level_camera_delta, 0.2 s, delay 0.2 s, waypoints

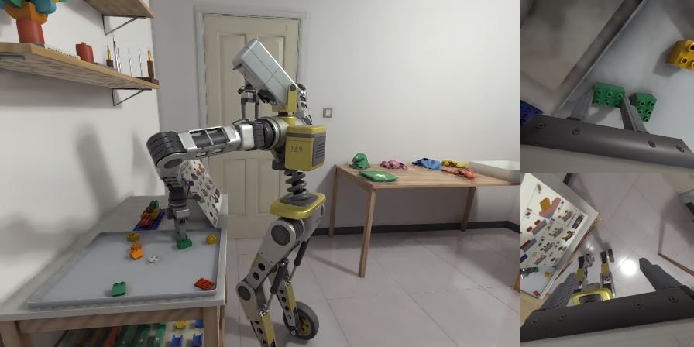R -52 37 1388, 0 100 0, 54 0 84, 110. L -307 480 891, 0 100 -1, 56 0 -83, 46. Base. Camera 503, 0 25 97, 100 -1 0

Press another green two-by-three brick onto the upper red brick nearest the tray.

L487471484500500500490 B500500500
